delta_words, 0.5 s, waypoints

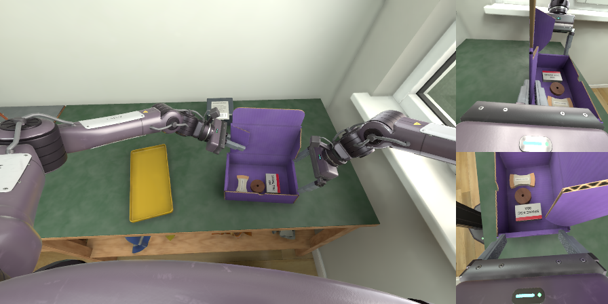R 243 592 332, -49 87 3, 7 0 100, 110. L 47 553 424, 88 47 -7, -8 1 -100, 10. Base. Head 6 54. Camera 673, 0 81 58, 100 0 0

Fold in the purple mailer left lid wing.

R right 2 down 13 near 1 tipright 1 L left 1 down 1 tipaway 0 open 39 B500500500
